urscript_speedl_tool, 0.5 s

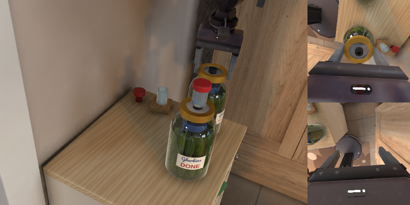R 373 273 995, 0 100 2, 52 -1 85, 110. L 194 412 755, 0 100 0, -96 0 27, 78. Base. Camera 609, 5 57 82, 100 -8 0

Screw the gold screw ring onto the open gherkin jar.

speedl(in_tool([0.000, -0.001, 0.000, 0.00, 0.00, 0.00]), a=5) # right
rq_move(0) # right
speedl(in_tool([0.000, 0.002, 0.001, 0.00, 0.00, 2.15]), a=5) # left
rq_move(97) # left
set_base([0.000, 0.000, 0.000])
